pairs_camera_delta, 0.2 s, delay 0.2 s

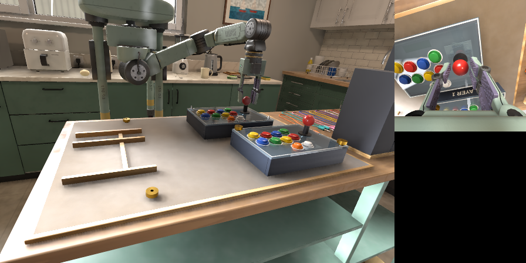R 196 -131 842, -7 92 37, 99 1 16, 42. Base. Camera 305, 8 -92 -38

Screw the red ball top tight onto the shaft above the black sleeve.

position x=+1 y=+0 z=+0 rotation rx=-2.4 ry=+29.6 rz=+12.0 grip=-15 | base forward=+0 left=+0 turn_left=+0.0
